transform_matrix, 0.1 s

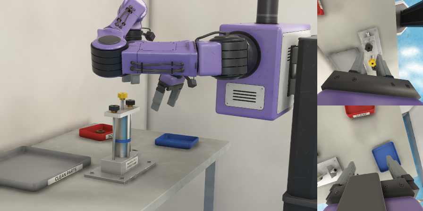R 467 -175 982, 35 -3 -94, -10 -100 0, 94. L 447 86 1107, 0 0 -100, -93 37 0, 36. Base. Camera -411 1482 1348, 47 -86 -19, -88 -48 3
right matrix: 0.933 -0.096 0.346 0.467 -0.090 -0.995 -0.034 -0.175 0.348 0.000 -0.938 0.982; gripper: 0.094
left matrix: -0.373 -0.928 0.004 0.447 -0.928 0.373 0.004 0.086 -0.005 -0.002 -1.000 1.107; gripper: 0.036
base: 0.000 0.000 0.000

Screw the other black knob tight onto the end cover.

right matrix: 0.933 -0.097 0.347 0.467 -0.090 -0.995 -0.034 -0.174 0.348 0.001 -0.937 0.983
left matrix: 0.020 -1.000 0.002 0.417 -1.000 -0.020 0.005 0.132 -0.005 -0.002 -1.000 1.136
